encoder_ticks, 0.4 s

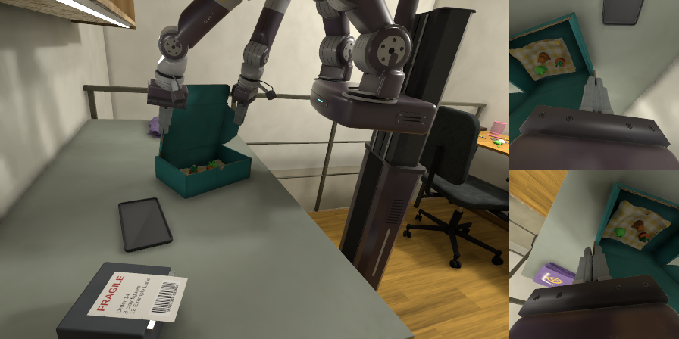R joints -33 23 35 100 -40 24 89, 392 -44 184, 18 -20 -96, 33 94 -13, 6. L joints 1 39 35 60 18 36 -86, 587 159 194, 20 -18 -96, 93 34 13, 2. Torso joints 795. Base. Camera 347 888 413, -3 -92 -40, -100 -1 9
1674,2307,2451,3190,1590,2323,3056,6,2061,2492,2441,2735,2257,2454,1073,2,795,0,0,2048

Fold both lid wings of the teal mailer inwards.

1599,2336,2508,3085,1518,2383,3509,0,2071,2417,2496,2860,2450,2346,1185,0,794,0,0,2048
